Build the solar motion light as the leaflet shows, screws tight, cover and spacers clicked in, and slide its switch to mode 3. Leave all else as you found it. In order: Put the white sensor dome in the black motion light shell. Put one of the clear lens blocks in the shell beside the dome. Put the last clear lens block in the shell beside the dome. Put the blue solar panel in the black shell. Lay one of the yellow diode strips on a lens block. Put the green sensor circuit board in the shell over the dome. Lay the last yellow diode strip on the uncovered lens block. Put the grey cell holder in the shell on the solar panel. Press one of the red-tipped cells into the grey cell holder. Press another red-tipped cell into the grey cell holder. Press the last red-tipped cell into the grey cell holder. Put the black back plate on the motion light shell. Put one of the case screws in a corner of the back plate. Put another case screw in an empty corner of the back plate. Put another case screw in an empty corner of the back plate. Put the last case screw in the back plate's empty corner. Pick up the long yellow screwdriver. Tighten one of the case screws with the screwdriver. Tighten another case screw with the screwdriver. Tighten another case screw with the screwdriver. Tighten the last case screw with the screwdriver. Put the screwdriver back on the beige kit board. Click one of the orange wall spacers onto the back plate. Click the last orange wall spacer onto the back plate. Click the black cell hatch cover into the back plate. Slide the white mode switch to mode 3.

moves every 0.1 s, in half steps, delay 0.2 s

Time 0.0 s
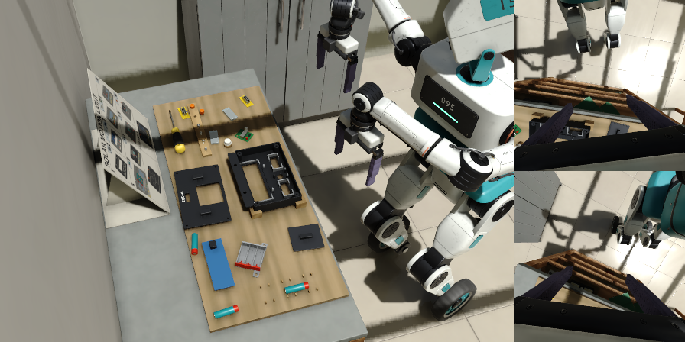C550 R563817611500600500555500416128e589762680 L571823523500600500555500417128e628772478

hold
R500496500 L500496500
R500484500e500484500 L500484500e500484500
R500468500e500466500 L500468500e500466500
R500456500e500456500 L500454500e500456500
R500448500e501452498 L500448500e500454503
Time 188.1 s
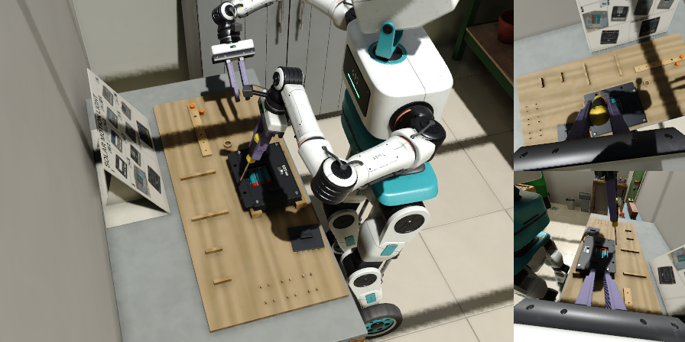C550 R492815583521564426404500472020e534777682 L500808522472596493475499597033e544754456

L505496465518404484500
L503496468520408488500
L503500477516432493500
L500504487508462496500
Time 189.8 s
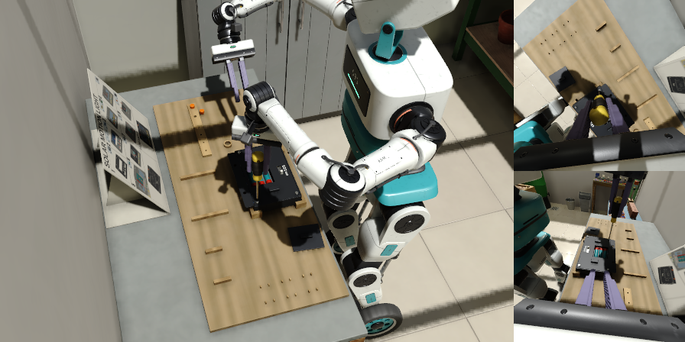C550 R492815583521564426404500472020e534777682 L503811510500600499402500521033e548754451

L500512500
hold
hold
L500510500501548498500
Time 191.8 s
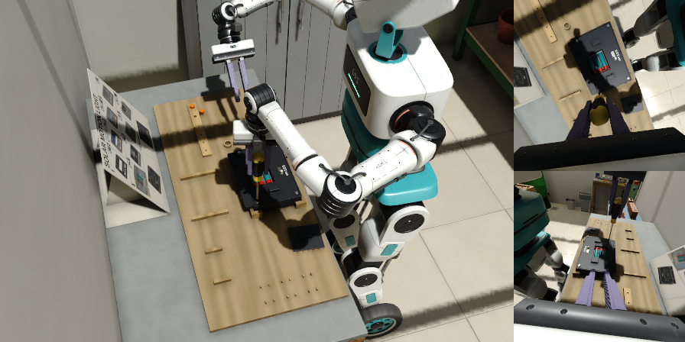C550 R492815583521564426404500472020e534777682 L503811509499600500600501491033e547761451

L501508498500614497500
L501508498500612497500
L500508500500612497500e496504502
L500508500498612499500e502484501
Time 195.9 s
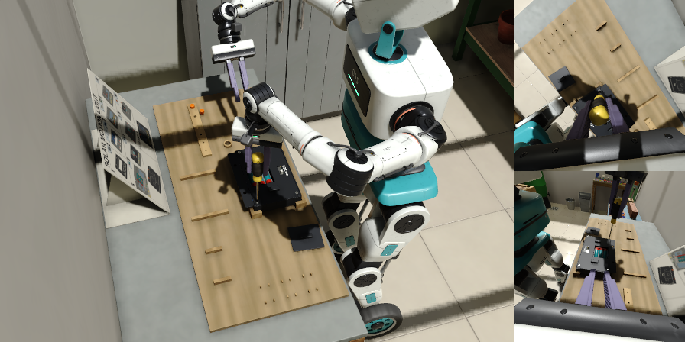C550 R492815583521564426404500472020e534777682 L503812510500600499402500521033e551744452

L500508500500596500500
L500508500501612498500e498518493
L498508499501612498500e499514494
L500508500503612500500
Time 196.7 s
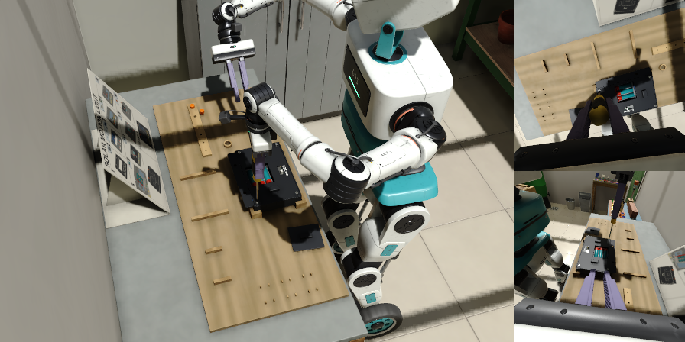C550 R492815583521564426404500472020e534777682 L503812510499600499495501600033e550749451

L500508500503612500500
L500508500503612500500
L499508502501614498500
L499508502501614498500
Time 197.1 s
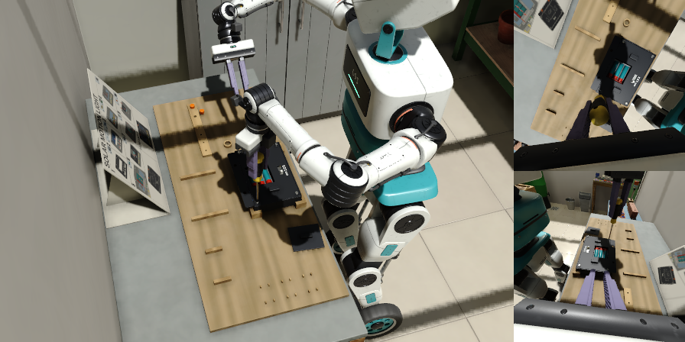C550 R492815583521564426404500472020e534777682 L503812510499600500572501569033e549751451

L500508500501614498500
L500508500503614500500e500512497
L500508500501614498500e500510497
L500508500501614498500e498512499
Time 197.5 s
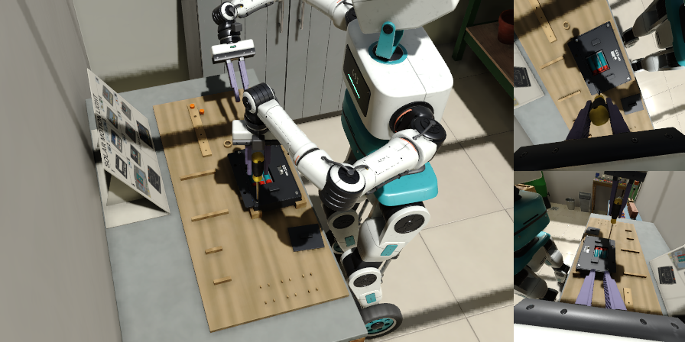C550 R492815583521564426404500472020e534777682 L502812510500600499600500491033e548755451

L500508500501612498500
L500508500501612498500
L502508501501614498500
L502508501501614498500
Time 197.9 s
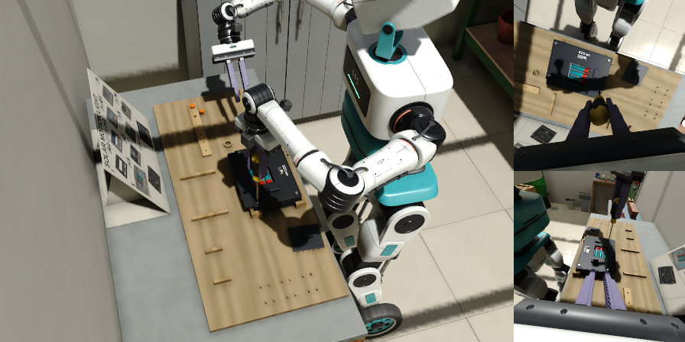C550 R492815583521564426404500472020e534777682 L502812510500600500558500419033e548757451

L502508501501606498500
L502508501501566498500
L502508501501524498500
hold
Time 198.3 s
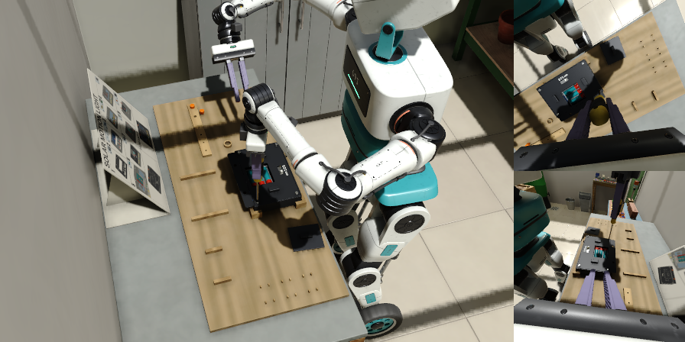C550 R492815583521564426404500472020e534777682 L502812510500600500484500401033e547759451

hold
L500498500
L500492500501494498500e502486501
L500490500500454500500e503484500
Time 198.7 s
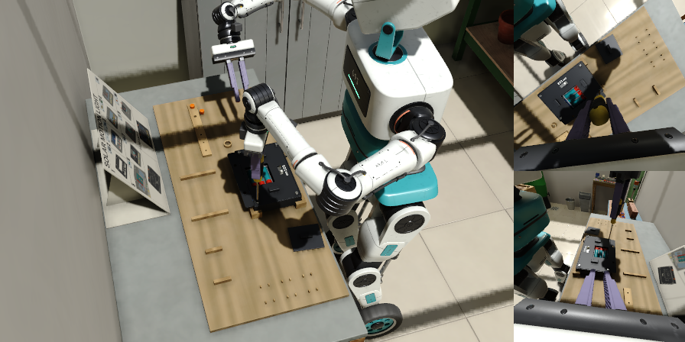C550 R492815583521564426404500472020e534777682 L502812510500600500480500402033e547760451

L502496501500410500500e503488500
L501500498500392500500
L498500499500388500500
L500500500500388500500
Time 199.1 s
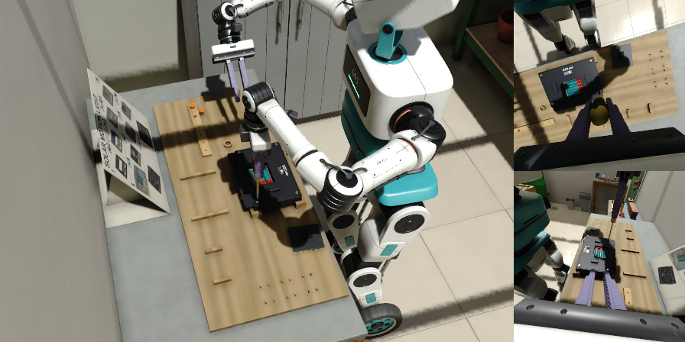C550 R492815583521564426404500472020e534777682 L503811510500600500525500403033e547757451

L500498500500390500500
L500498500500390500500
L501500498500388500500e505488497
L501500498500388500500
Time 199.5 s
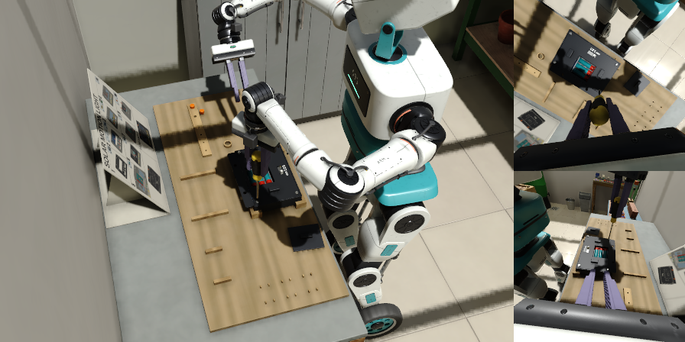C550 R492815583521564426404500472020e534777682 L502810510500600500589500455033e548756451

L500500500502388501500
L500500500502388501500e506486499
L500500500500390500500
L502498501500390500500
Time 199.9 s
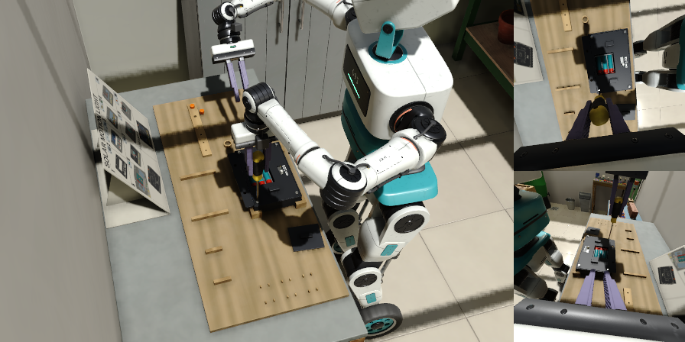C550 R492815583521564426404500472020e534777682 L503811510500600500592500539033e548753451

L502498501500388500500e503484503
L500500500500388500500
L499500502500388500500
L500500500500388500500e505480504
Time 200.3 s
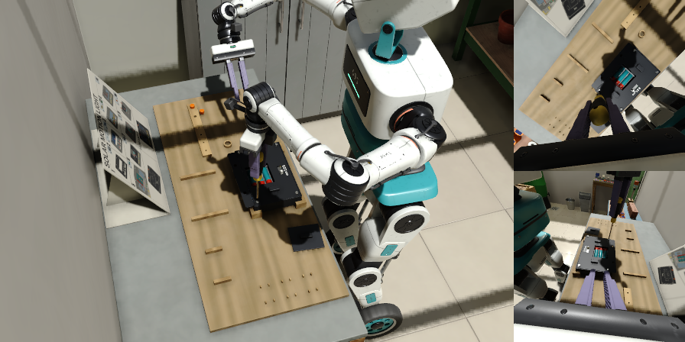C550 R492815583521564426404500472020e534777682 L503810510500600500531500595033e549750451

L500498500500390500500
L500500500500390500500
L500500500500388500500
L500500500500388500500
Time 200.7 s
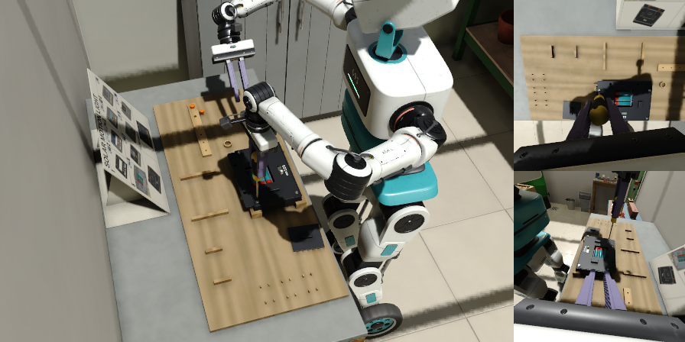C550 R492815583521564426404500472020e534777682 L503811510500600500449500586033e550746452

L500500500500396500500e505480507
L499502502500436500500
L500506500500478500500
L500510500
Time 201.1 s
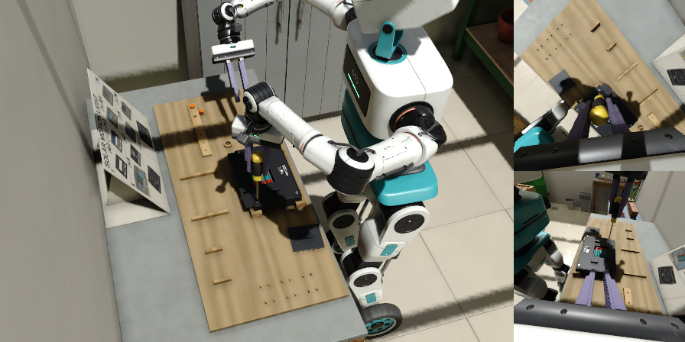C550 R492815583521564426404500472020e534777682 L503811510500600500403500525033e551743452

L500510500
hold
hold
L500508500500548500500
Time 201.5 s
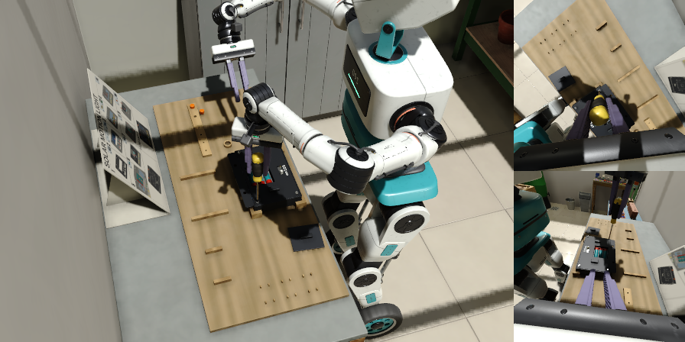C550 R492815583521564426404500472020e534777682 L503812510500600500402500520033e551742453

L500508500500596500500
L500508500500612500500
L498508499501614498500
L498508499501614498500e498518493
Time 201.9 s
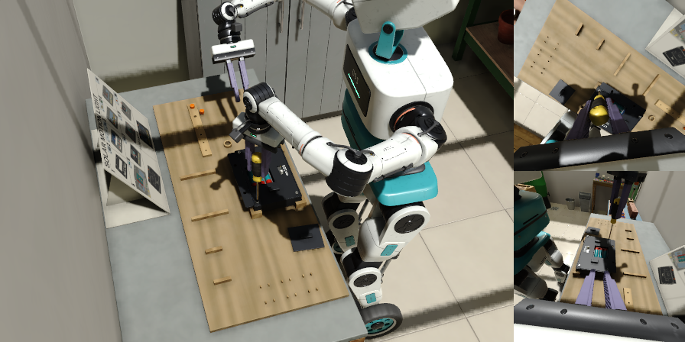C550 R492815583521564426404500472020e534777682 L503812510500600499421500562033e551744452

L501508498502612501500e501514493
L500508500502614501500e501516493
L500508500501614498500
L498508499501614498500
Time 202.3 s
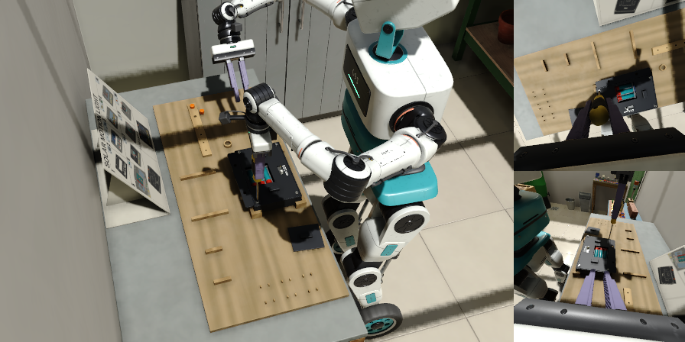C550 R492815583521564426404500472020e534777682 L503812510499600499495501600033e550747451

L500508500503614500500
L500508500503614500500
L500508500500614500500e497514497
L499508502501614498500e497514497
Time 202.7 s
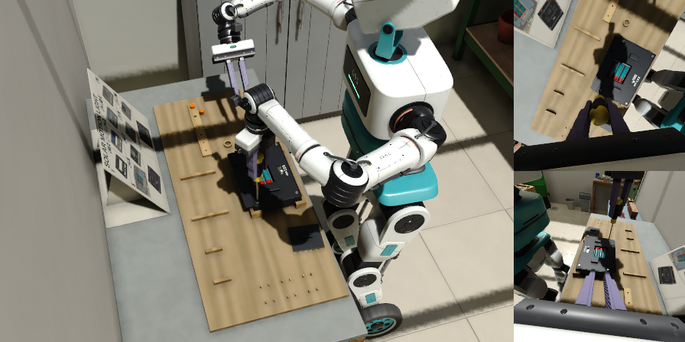C550 R492815583521564426404500472020e534777682 L503812510500600500572500569033e549751451

L500508500501614498500e497516497
L500508500501612498500e497518497
L500508500501612498500e498514499
L500508500501614498500
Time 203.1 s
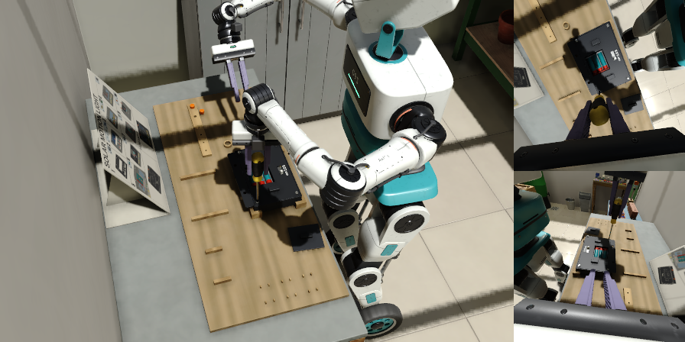C550 R492815583521564426404500472020e534777682 L502812510500600500600500491033e548754451

L502508501500614500500
L502508501500614500500
L500508500501614498500
L500508500501614498500e498510499
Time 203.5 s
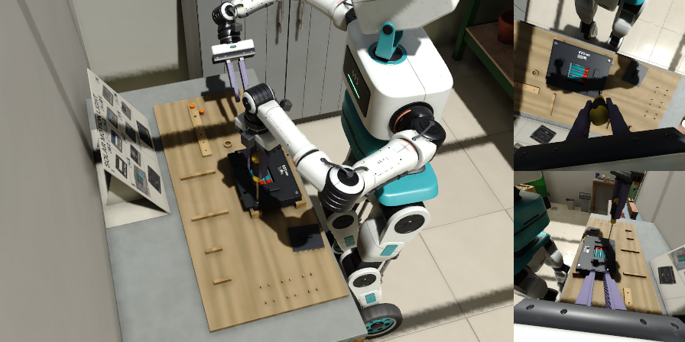C550 R492815583521564426404500472020e534777682 L503812510500600499558500419033e548756451

L500508500501606498500
L502508501500566500500
L502508501500524500500
L500508500
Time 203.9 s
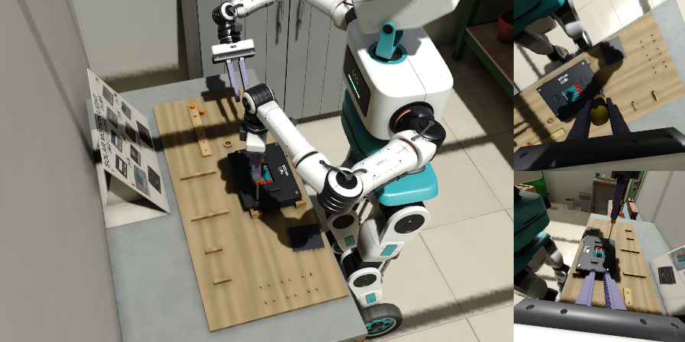C550 R492815583521564426404500472020e534777682 L502812510500600500484500401033e547758451

hold
hold
L500498500
L500492500501494498500
L500490500501454498500
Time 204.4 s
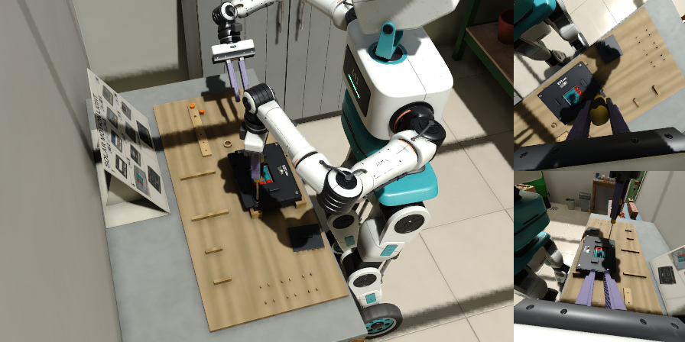C550 R492815583521564426404500472020e534777682 L502812510500600500480499402033e547759451

L500496500500410500500
L500500500500392500500
L500500500500390500500e504488498
L500500500500390500500
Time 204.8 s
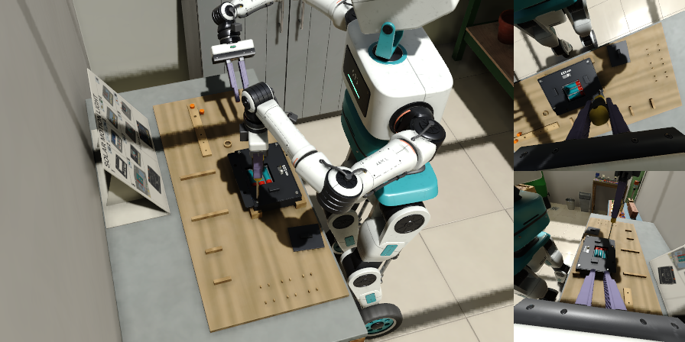C550 R492815583521564426404500472020e534777682 L502811510500600500515500401033e547758451

L501500498500388500500
L501498498500388500500e507484498
L500500500500388500500
L500498500500388500500
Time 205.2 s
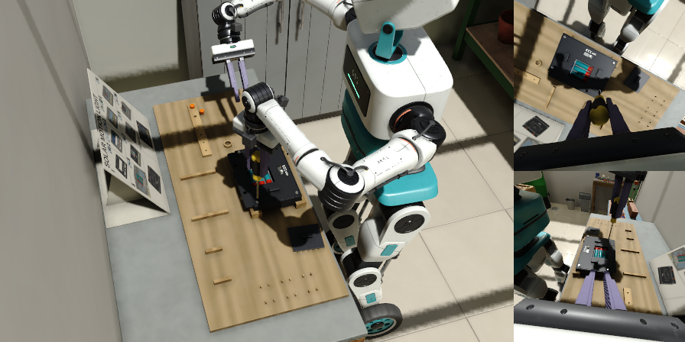C550 R492815583521564426404500472020e534777682 L502811510500600500584500446033e548755451

L500500500500390500500
L500500500502390501500
L502500501502388501500e506482499
L500498500500388500500
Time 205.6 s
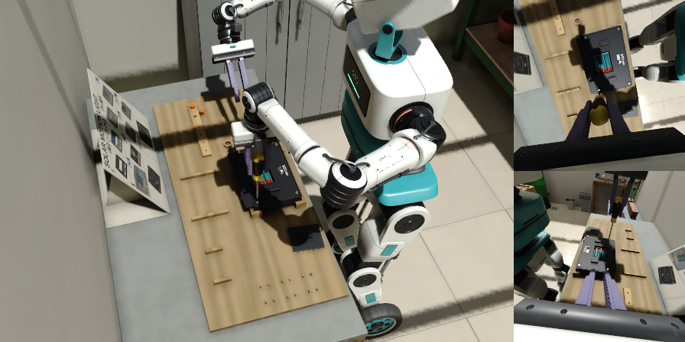C550 R492815583521564426404500472020e534777682 L503811510500600500596500528033e549752451

L500498500500388500500
L500500500500388500500
L500500500500390500500e505482504
L500500500500390500500
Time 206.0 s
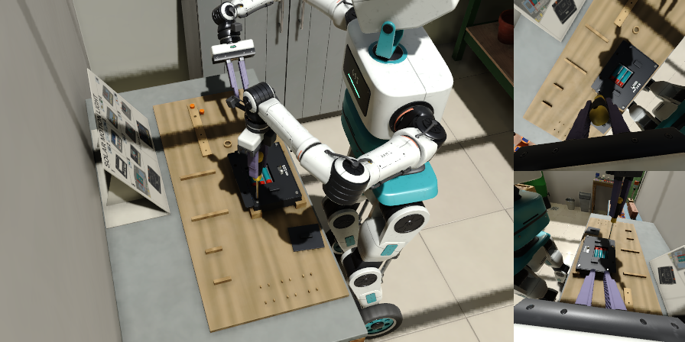C550 R492815583521564426404500472020e534777682 L503811510500600500541500591033e550749451

L500500500500388500500
L502500501500388500500
L502498501500388500500e505478507
L500498500500388500500
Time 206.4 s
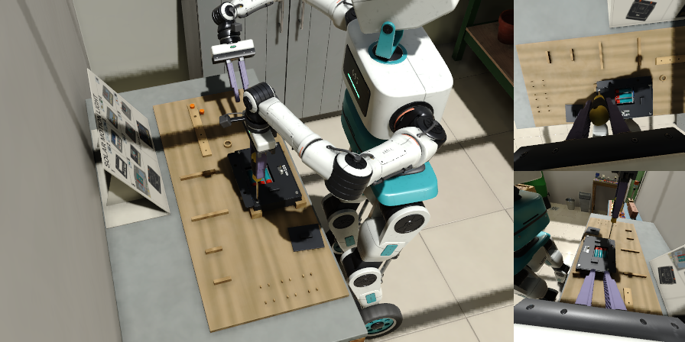C550 R492815583521564426404500472020e534777682 L503811510499600500458500591033e551746452

L499500502500396500500
L500504500500436500500
L500508500
L500508500
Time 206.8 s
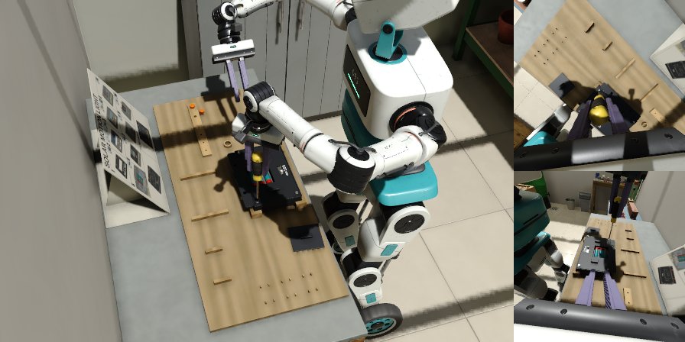C550 R492815583521564426404500472020e534777682 L503811510500600499405500530033e552742453

L500508500
L500508500
hold
L498508499501500498500
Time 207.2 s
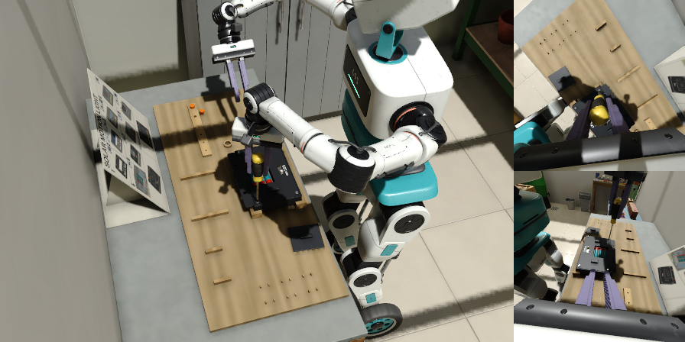C550 R492815583521564426404500472020e534777682 L503812510499600499402500521033e551742453

hold
L500508500500500500500
hold
hold
